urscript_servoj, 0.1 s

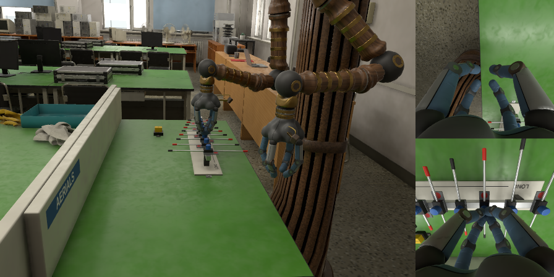R joints -14 -11 -18 116 -4 -105 -21, 379 -26 135, 0 0 -100, 61 79 0, 2, tips 0 -10 180, 13 -1 180, 4 12 181, -8 3 179. L joints -3 -51 39 133 30 -89 -152, 119 474 164, 0 0 -100, 61 79 0, 36, tips 0 28 179, 28 0 179, 0 -28 179, -28 0 179. Torso joints 637. Base. Camera 339 1572 624, 1 -95 -31, -100 -3 4
servoj([-0.2526, -0.1970, -0.3164, 2.0240, -0.0674, -1.8334, -0.3710]) # right
rq_move(252) # right
set_thumb([0.000, -0.010, 0.180]) # right
set_index([0.013, -0.001, 0.180]) # right
set_middle([0.004, 0.012, 0.181]) # right
set_ring([-0.008, 0.003, 0.179]) # right
servoj([-0.0545, -0.8983, 0.6834, 2.3204, 0.5195, -1.5502, -2.6502]) # left
rq_move(208) # left
set_thumb([0.000, 0.028, 0.179]) # left
set_index([0.028, 0.000, 0.179]) # left
set_middle([0.000, -0.028, 0.179]) # left
set_ring([-0.028, 0.000, 0.179]) # left
set_torso([0.637])
set_base([0.000, 0.000, 0.0000])

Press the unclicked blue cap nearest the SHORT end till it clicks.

servoj([-0.2517, -0.2033, -0.3137, 1.9935, -0.0632, -1.7998, -0.3738]) # right
rq_move(255) # right
set_thumb([0.000, 0.000, 0.175]) # right
set_index([0.001, 0.001, 0.174]) # right
set_middle([0.002, -0.002, 0.173]) # right
set_ring([0.003, 0.002, 0.174]) # right
servoj([-0.0562, -0.8965, 0.6847, 2.3199, 0.5197, -1.5523, -2.6496]) # left
set_thumb([0.000, 0.027, 0.178]) # left
set_index([0.027, 0.000, 0.178]) # left
set_middle([0.000, -0.027, 0.178]) # left
set_torso([0.636])
set_base([0.000, 0.000, 0.0004])
